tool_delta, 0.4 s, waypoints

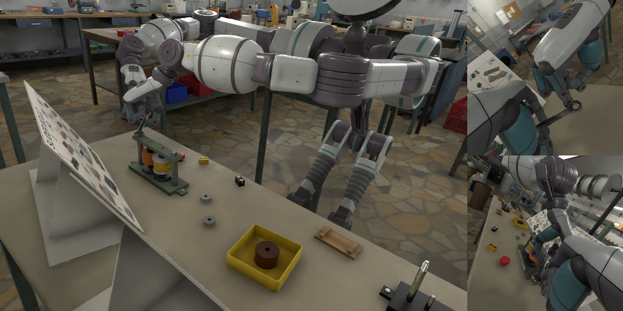R -285 391 996, 8 94 -33, 23 -34 -91, 0, tips 30 54 100, 26 59 154, 8 55 93. L -258 407 925, 3 100 1, 99 -3 13, 0, tips 25 -43 133, 28 -72 135, 8 -56 78. Base. Camera 514, 3 47 88, 100 -7 0

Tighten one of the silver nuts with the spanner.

R521502501500496511500t500501499i499502501m500500501 L499509500500499514500t501492497i501508496m500500500 B500500500
